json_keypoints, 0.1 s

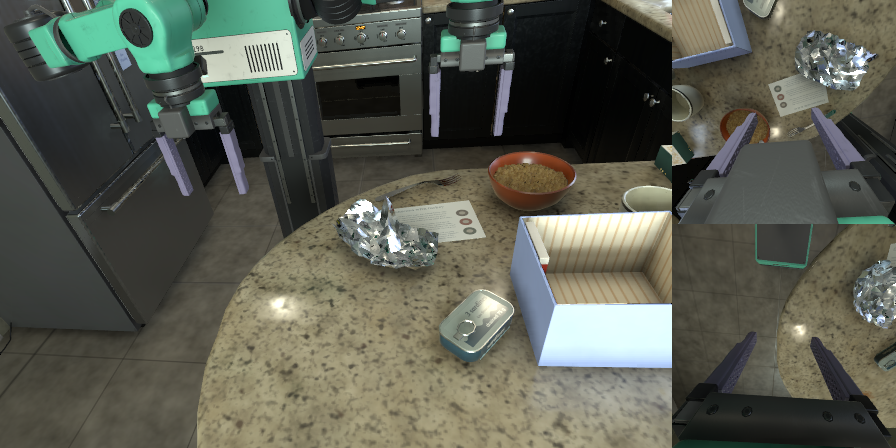R 447 44 191, 0 0 -100, 0 100 0, 80. L 327 417 204, 0 -1 -100, -7 -100 1, 80. Camera 938 343 502, -77 -19 -61, -14 98 -13
{"right": {"points": [447.2, 44.5, 311.1, 447.1, -5.7, 191.2, 447.1, 94.3, 191.0]}, "left": {"points": [326.4, 418.3, 324.3, 323.4, 367.6, 204.6, 330.6, 467.3, 204.0]}}

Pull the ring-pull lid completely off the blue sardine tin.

{"right": {"points": [448.8, 45.7, 310.2, 448.6, -4.5, 190.2, 448.6, 95.5, 190.1]}, "left": {"points": [371.9, 418.8, 305.1, 364.9, 368.3, 185.5, 384.2, 466.5, 184.7]}}
